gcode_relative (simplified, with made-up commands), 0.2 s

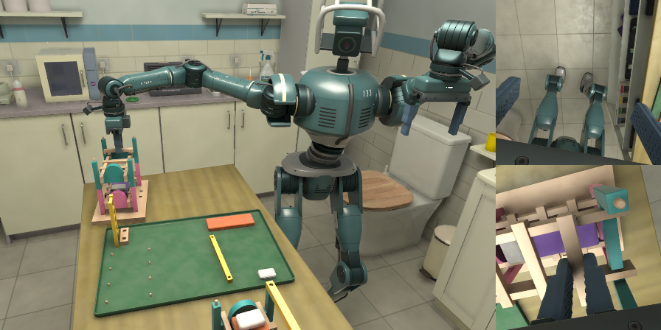R 77 -754 187, 0 0 -100, -100 -9 0, 12. L 477 62 406, 0 0 -100, 0 -100 0, 110. Base. Camera 1202 -458 691, -88 11 -45, 11 99 4

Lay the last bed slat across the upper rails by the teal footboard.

T1 G91 G1 X-0.4 Y-0.5 Z-6.2 A0.0 B0.0 C0.0 S8.9
